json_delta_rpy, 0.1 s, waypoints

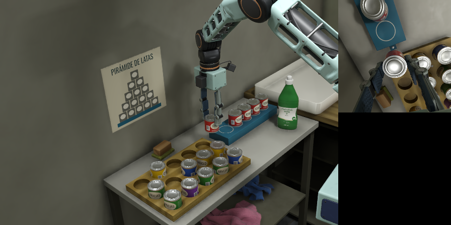R 579 -138 116, 0 1 -100, -97 23 0, 49. Camera -126 871 795, 59 -66 -47, -78 -62 -9

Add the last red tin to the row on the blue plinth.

{"arm": {"position": {"x": -9.7, "y": -60.3, "z": -11.0}, "rotation": {"roll": -0.6, "pitch": 0.0, "yaw": 6.8}, "grip": 0.30}}
